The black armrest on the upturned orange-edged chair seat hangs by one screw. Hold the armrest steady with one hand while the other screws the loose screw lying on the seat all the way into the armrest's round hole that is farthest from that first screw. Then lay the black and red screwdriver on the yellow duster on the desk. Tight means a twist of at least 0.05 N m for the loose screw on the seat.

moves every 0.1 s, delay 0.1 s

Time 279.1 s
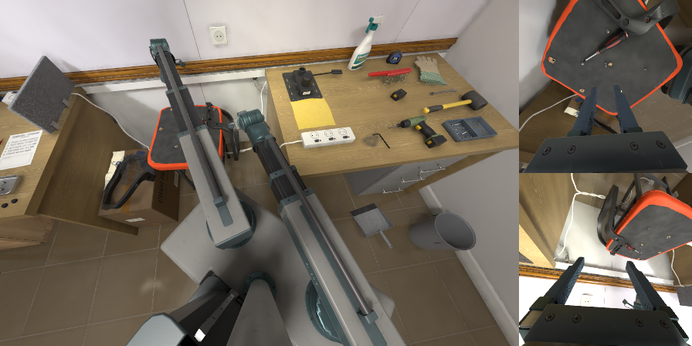C563 R475657391472572564409500459080e504610328 L386674447490599487578500437030e403610432

R500524499e499522501 L500526500e499522500
R501524499e499522501 L500526500e499522500
R501524499e499522501 L500526499e500522500
R501523499e499522501 L501526499e500522500
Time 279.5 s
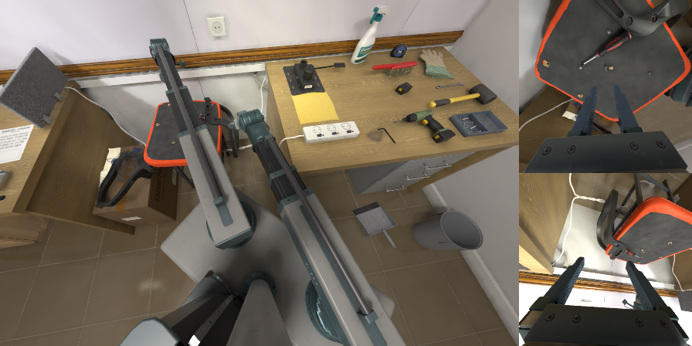C563 R474657392472572564408500460080e502610328 L385673449490599487577500437030e402610433

R500523499e499522501 L501525499e500522500
R500524499e499522501 L500525499e500522500
R500524499e499522502 L500526499e499522500
R500524500e499522501 L500526499e499522500
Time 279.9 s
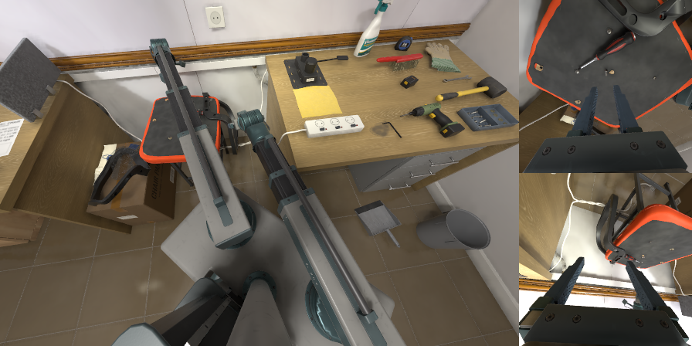C563 R474656393472572564408500460080e503610330 L385673449490599487578500437030e402610434

R500523500e499522501 L500525499e500522500
R500523499e499522500 L500525500e500522500
R501524499e499522500 L501525500e500522500
R501523499e499522501 L501525499e500522500
